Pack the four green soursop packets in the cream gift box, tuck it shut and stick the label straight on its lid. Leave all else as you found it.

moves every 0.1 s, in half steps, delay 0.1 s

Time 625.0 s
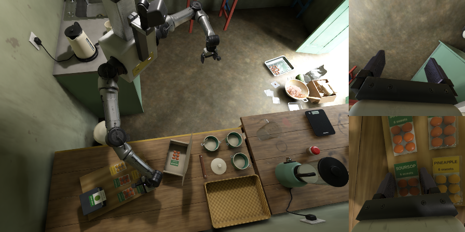C568 R461793242447580474456500590059e431722306 L581760477504600496406503465094e551714556

hold
R500500500500500500497
hold
R500492500e501488499
R503454503
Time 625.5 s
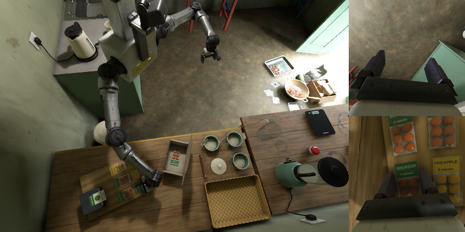C568 R461793242446580474456500590055e431722306 L581760477504600496406503465094e551714556

R509416508500498500500
R523416519500488500500
R540436534503478497500
R556456549504470496500
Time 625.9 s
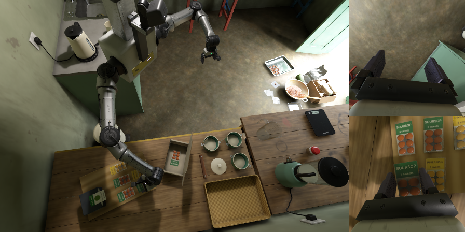C568 R464778245449581471450500587055e426713304 L581760476504600496406503465094e551714556

R565466557503464497500e491468498
R568472559503462497500
R571474559503464497500
R572478561501464499500
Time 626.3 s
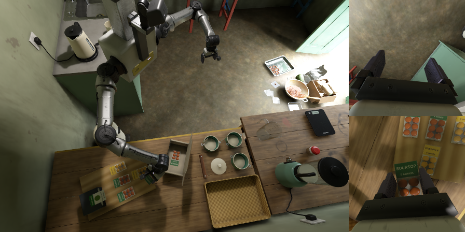C568 R478770258460583460429500571055e424707303 L581760477504600496406503465094e551713556

R575482560500462500500
R573490559500462500500
R575494558499462501500e537490504
R575498558496464502500e544490508
